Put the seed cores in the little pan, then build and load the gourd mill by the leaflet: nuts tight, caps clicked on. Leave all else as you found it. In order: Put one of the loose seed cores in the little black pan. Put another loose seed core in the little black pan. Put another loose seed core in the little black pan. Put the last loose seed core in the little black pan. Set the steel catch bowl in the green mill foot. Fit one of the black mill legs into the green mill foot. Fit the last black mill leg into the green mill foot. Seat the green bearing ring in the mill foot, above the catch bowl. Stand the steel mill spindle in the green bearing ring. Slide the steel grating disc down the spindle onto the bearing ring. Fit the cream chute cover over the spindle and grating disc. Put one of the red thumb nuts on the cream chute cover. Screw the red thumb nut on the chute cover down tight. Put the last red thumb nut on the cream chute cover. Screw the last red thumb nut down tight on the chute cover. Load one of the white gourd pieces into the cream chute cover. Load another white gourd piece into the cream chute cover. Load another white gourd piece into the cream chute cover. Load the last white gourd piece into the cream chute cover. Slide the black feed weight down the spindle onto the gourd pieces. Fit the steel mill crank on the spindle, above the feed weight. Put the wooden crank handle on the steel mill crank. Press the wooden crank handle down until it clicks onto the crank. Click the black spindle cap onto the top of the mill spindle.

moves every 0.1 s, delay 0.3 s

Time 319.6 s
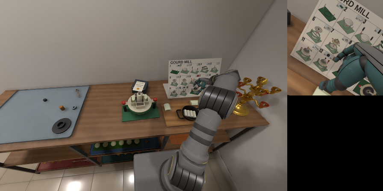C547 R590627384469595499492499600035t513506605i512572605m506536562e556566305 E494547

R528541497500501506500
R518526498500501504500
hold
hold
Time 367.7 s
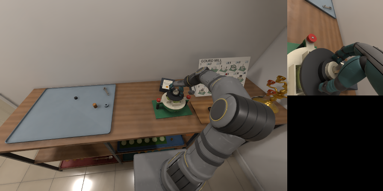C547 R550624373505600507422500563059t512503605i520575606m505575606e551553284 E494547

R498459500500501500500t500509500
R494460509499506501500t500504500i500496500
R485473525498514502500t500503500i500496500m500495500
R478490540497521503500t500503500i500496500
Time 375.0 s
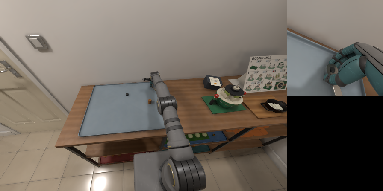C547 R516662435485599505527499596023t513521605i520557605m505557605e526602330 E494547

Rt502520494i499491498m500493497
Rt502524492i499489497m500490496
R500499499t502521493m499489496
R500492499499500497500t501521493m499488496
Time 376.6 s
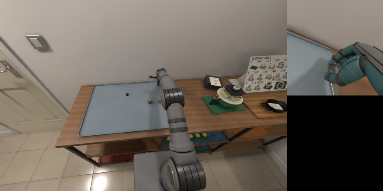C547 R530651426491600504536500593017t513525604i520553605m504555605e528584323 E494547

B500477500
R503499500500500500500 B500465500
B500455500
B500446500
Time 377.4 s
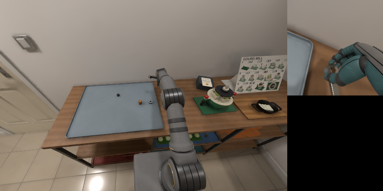C547 R530651426492600504536500593017t513525604i520553605m504555605e525584323 E494547

B500435500
B500440500
B500447500
B500456501
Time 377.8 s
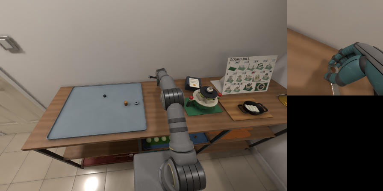C547 R530651426492600504536500593017t513525604i520553605m504555605e524584323 E494547

B500467501
B500479500
B500490500
hold
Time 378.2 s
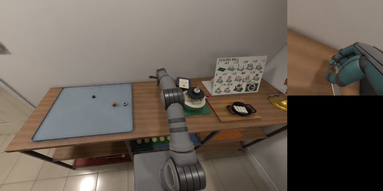C547 R529651426491600504536500593017t513525604i520553605m504555605e525584323 E494547

hold
hold
hold
R504487492500498500500
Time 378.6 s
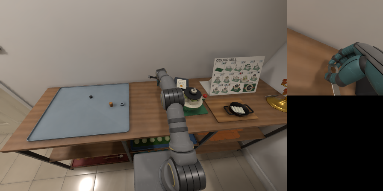C547 R530651426492600504536500593017t513525604i520553605m504555605e528584323 E494547

R508474483500497500500
R514458473500495500500
R516450468500494499500
R517446465499493499500
R518445463499493499500
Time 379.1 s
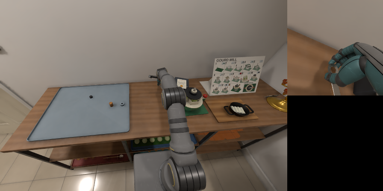C547 R531648424492600504534499594017t513525604i520553605m504555605e528580321 E494547

R518445463499493500500
R519446462499493500500
R522449460499492500500t499520493
R526455457499490499500
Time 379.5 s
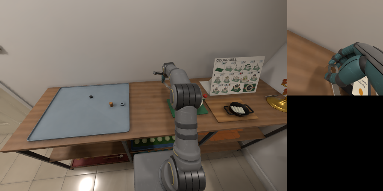C547 R536631413492600503527499596017t513525604i520553605m504555605e533565309 E494547

R533468453499488499500
R539482451499486499500
R545492452499484499500
R550497456499483499500
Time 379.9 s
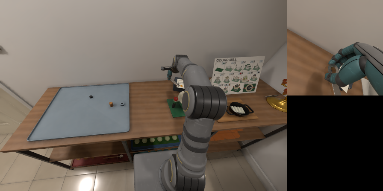C547 R544613399493600503518499598017t512525604i520553604m504555605e538555294 E494547

R556499464499481499500
R559502472500481499500
R555506484500482499500t502520493m501487494
R546510494500485499500
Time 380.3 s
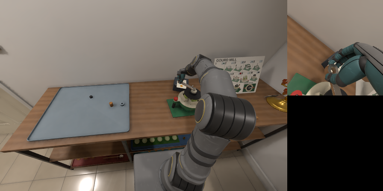C547 R558609383494600501500499600017t511525604i520553604m504555605e540551282 E494547

R530509500
R515505501500496499500
hold
hold
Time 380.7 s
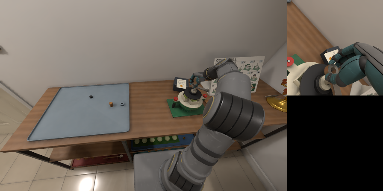C547 R577610375495600500479499598017t511524604i520553604m506555605e547552285 E494547

hold
R499500501500503500500t503520493m499488495
R499500502500505499500
R499500502500507499500
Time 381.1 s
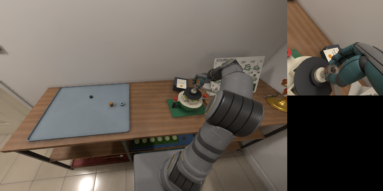C547 R580612375496600500475499597017t511524604i520553604m506555605e549553287 E494547

R499500502500507499500
hold
R500500501500503500500
hold
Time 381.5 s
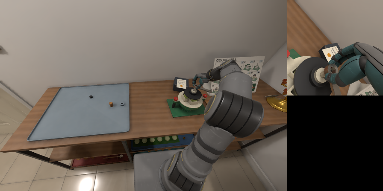C547 R580612376497600500481499598017t512524604i520553604m506555605e548553286 E494547

hold
Rt504520493m499487495
hold
hold
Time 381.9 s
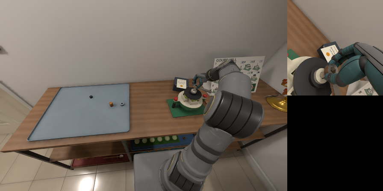C547 R580612376497600500485499599017t512524604i520553604m506555605e547553286 E494547

hold
R501500500
hold
hold
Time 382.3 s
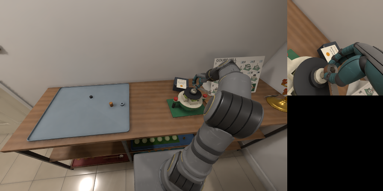C547 R580612376497600500485499599017t514524604i520553604m506555605e547553286 E494547

Rt500521493m499489495
hold
hold
R500499501500496499500
R500499501500492499500
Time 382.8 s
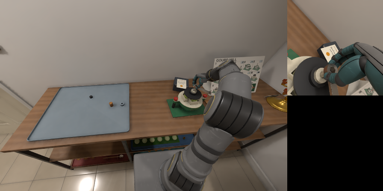C547 R580612376497600500485499599017t514524604i520553604m506555605e547553286 E494547

R500499501499489499500
R501499500499489499500
R500499500500492499500
hold
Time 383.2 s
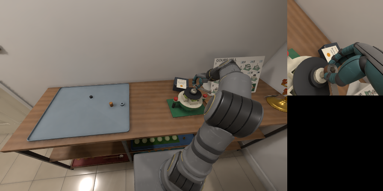C547 R580612376498600500479499598017t514524604i520553604m506555605e548553286 E494547

hold
hold
hold
R500501501499501500500
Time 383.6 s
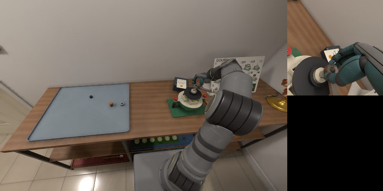C547 R580612376498600500471500596017t514524604i520553604m506555605e549554288 E494547

R500502501
R500504501499501501500
R500505500
R500508500
R500510500
R500508500
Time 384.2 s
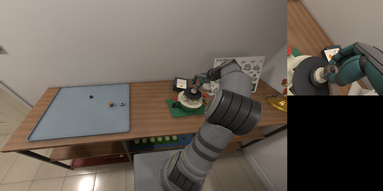C547 R580612376498600499472500596017t514524604i520553604m506555605e549554288 E494547

hold
hold
hold
R501506500
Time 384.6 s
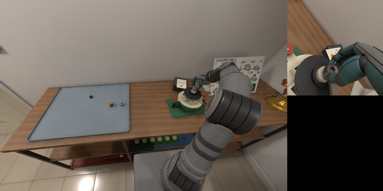C547 R580616376497600499472500596017t514524604i520553604m506555605e550554288 E494547

R501511500t499521493
R500511500
R500506501501500499500
hold
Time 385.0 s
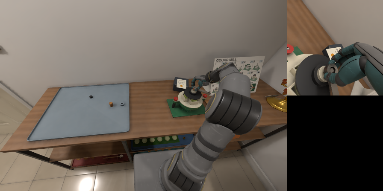C547 R580617376497600499472500596017t514524604i520553604m506555605e550554288 E494547

hold
hold
Rt500516495i498495498m499491496
R500499501t500506499i499498500m500497499
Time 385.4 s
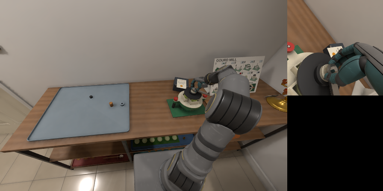C547 R580619376498600500472500596017t513524604i520553604m506555605e550554289 E494547

Rt500499500i500501500m500501500
Rt500499500
R501499500t500499500i500502500m500502500
Rt500498500i500503500m500502500
Rt500494500i500507500m500506500
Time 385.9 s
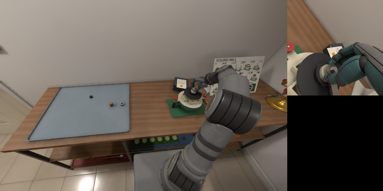C547 R580619376498600500472500596020t513522605i520554605m505556605e550554289 E494547

Rt500492499i500511500m500507500
Rt500494500i500508501
Ri500503501
R500496500
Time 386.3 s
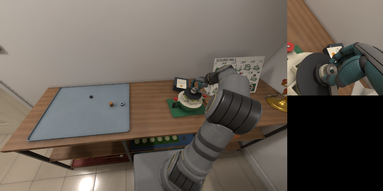C547 R581619376498600500472500596028t513519605i520559605m506560605e550554288 E494547

R499482500
R494473498500498500500t500499500i500501500m500502500
R476478492500492499500
R457493484501485498500m500501500
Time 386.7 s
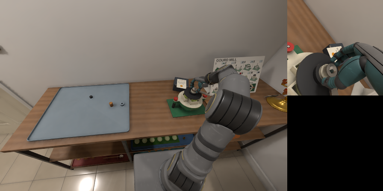C547 R581618376498600500472500596038t513514605i520564606m506564605e550554288 E494547

R442508479501480497500
R437515478502478497500
R436518480502477497500
R435519482502477497500
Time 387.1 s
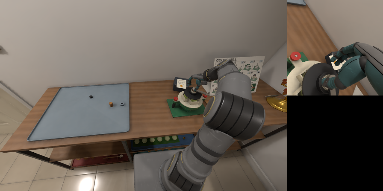C547 R571612373500600500462500592040t513513605i520565606m506566605e546552284 E494547

R435519485502477497500
R434520487502478497500
R434520490502478498500
R434520492502478498500
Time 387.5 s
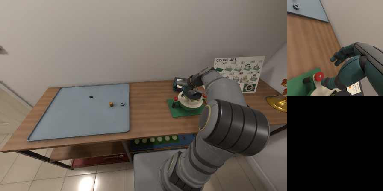C547 R549618366504600504438499579040t513513605i520565606m506566605e539549276 E494547

R434519494502477498500
R433519496503477498500
R433519498503478499500
R433519500503478499500
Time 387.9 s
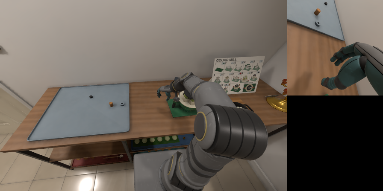C547 R526625362506600508420500560040t513513605i520565606m506566605e536549274 E494547

R434519502503478500500
R433519504504478500500
R434519506504479500500
R434518508504479500500
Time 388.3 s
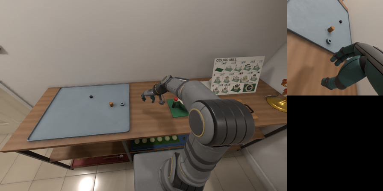C547 R503632362505599513407501536040t513513605i520565606m506566605e535550279 E494547

R434518510504479500500
R434518512504479501500
R435517515504479501500
R436517517504480501500
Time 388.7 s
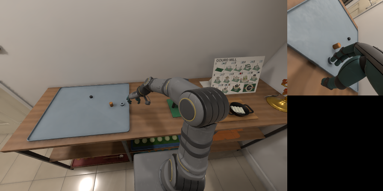C547 R480639364502598517401500511040t513513605i520565606m506566605e534553291 E494547

R437517519504480501500
R439517519504481501500
R445515519504483501500
R456512516503487501500
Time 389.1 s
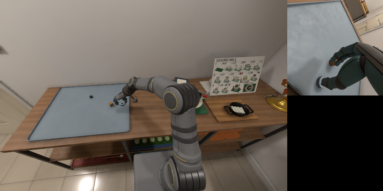C547 R457645368497598521401500485040t513513605i520565606m506566605e527563306 E494547

R474507510502492501500
hold
hold
R501499501
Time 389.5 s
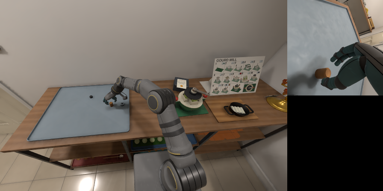C547 R438650374492597523406500466040t513513605i520565606m506566605e515578317 E494547

hold
R501502502
R500508503
R500515505
R499519506501500500500
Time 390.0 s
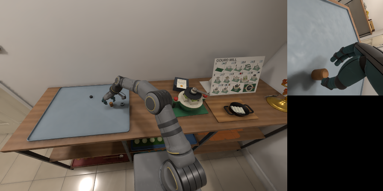C547 R436650375491597524406500465040t513513605i520565606m506566605e513582318 E494547

R499519506t500505500i500495500m500496500
R500513504t500510500i500490500m500490500
R500507502t500503500i500498500m500499500
Rt500508499i499496499m500497499
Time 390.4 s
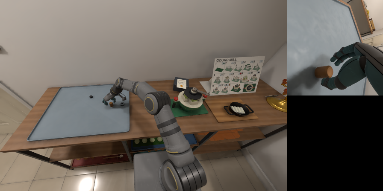C547 R436655376491597525406500465040t513513605i520565606m506566605e512585320 E494547

Rt500502500i500495500m500497500
Rt500504500i500494500m500495500
Rt500501500i500498500m500496500
Rt500503499i500498499m500500499
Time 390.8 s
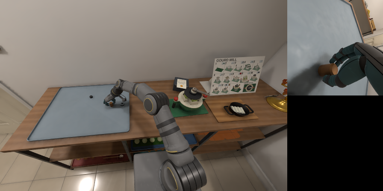C547 R436658377491596525406500465026t513521605i520559605m506560605e511587321 E494547

Rt501508498i499495499m500498499
Rt501514496i499492498m500496498
Rt501515496i499491498m499494498
Ri499491497
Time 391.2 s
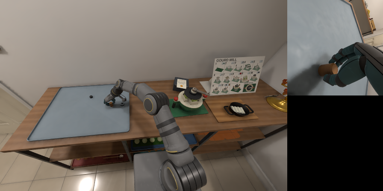C547 R436658377491596525406500465022t513522605i520556605m506557605e511587321 E494547

Rt501510498i499492498m500496499
Rt502509498m500497499
R501499500i498493498
R502499500
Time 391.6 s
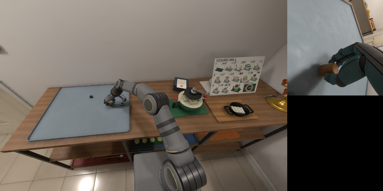C547 R436658377491596525406500465019t512524604i521556605m505555604e511587321 E494547

hold
hold
hold
R502485500500501500500
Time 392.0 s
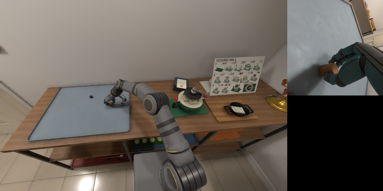C547 R436658377491596525406500465020t513523604i520556606m505555604e511587321 E494547

R506471501
R517456500501504500500
R530450499501506500500
R539446497500509501500t501511497
R543446497499510500500t501512497i499492498m500497499
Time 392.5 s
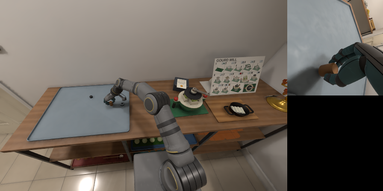C547 R436654377491596525406500465020t513523604i520556606m505555604e512585320 E494547

R543447497499510500500t501514496i499491498m500496499
R543447497499510500500t502514496
R544447496500509500500m500495499
R545447496499510500500
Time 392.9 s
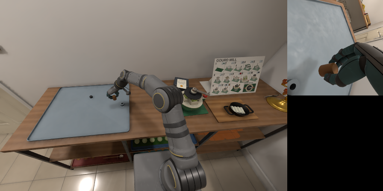C547 R448637377493596527403500474020t513523604i520556606m505555604e521571313 E494547

R547450496499510500500
R550455497499511500500
R556464496499513500500
R561474496500514500500
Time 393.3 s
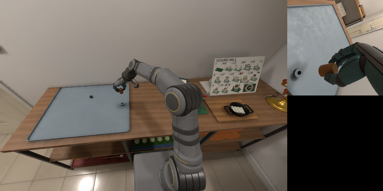C547 R463618376496596527401500485019t513524604i520556606m505555605e528560302 E494547

R565485496500515500500
R567494496499515500500
R568498496499515500500
R568500495499515500500
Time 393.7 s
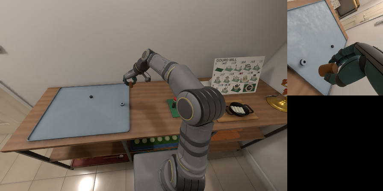C547 R481605374499596527400499500019t513524604i520556606m505555605e533553291 E494547

R568500495500516500500
R568500495499516500500
R568500496499516500500t502511497m500496498
R568500496499515499500t502510498i499492498m500497499
